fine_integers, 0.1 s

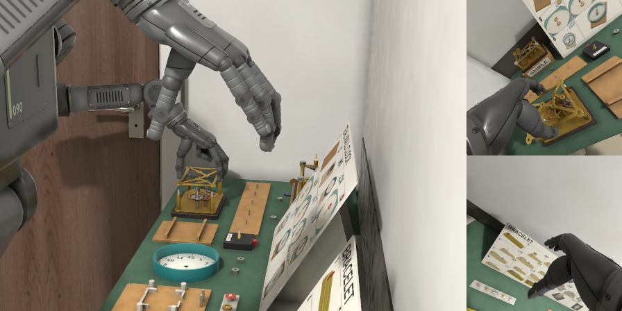R 428 -371 434, 0 0 -100, 100 0 0, 96, tips 15 -12 123, 21 106 124, 4 106 125, -13 107 122, -28 104 102. L 258 544 85, 2 0 -100, -100 -1 -2, 82, tips 15 2 124, 24 -95 125, 6 -96 125, -10 -41 59, -22 -41 53. Base. Camera 540 -1077 621, -12 95 -28, 99 13 2
42820,-37074,43435,-22219,-22178,-6,9600,1494,-1205,12306,2112,10565,12424,395,10632,12532,-1255,10668,12163,-2815,10436,10223,25789,54436,8494,-22204,21965,-246,8207,1518,155,12397,2362,-9521,12537,639,-9583,12518,-974,-4134,5862,-2173,-4125,5294,0,0,0

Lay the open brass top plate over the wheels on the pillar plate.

42819,-37038,43451,-22206,-22169,-9,9600,1492,-1200,12307,2112,10562,12425,393,10631,12533,-1256,10666,12164,-2816,10434,10224,25805,54327,8535,-22224,21948,-245,6715,1493,-773,12475,2351,-8963,12601,633,-9262,12519,-976,-4190,5808,-2146,-4128,5282,-17,0,0
